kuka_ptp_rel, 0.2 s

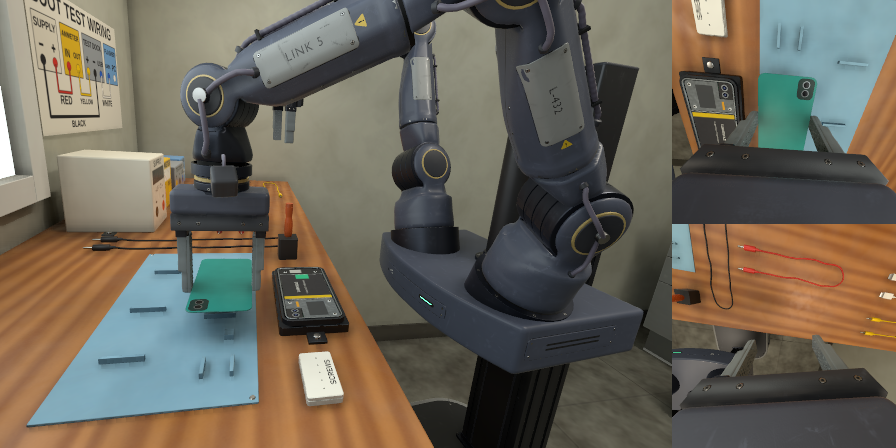R joints -1 0 -11 95 -20 81 -16, 370 -361 1037, 0 -1 -100, 14 -99 1, 80. L joints -10 42 7 82 -27 64 -67, 535 117 876, 1 1 -100, 99 -10 1, 73. Torso joints 437. Camera 550 571 1085, -33 -90 -27, -94 32 7

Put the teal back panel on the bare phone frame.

L: PTP_REL {A1 -1.37, A2 -3.69, A3 0.18, A4 7.38, A5 -0.10, A6 -2.77, A7 3.26}
L: GRIP(68.6)
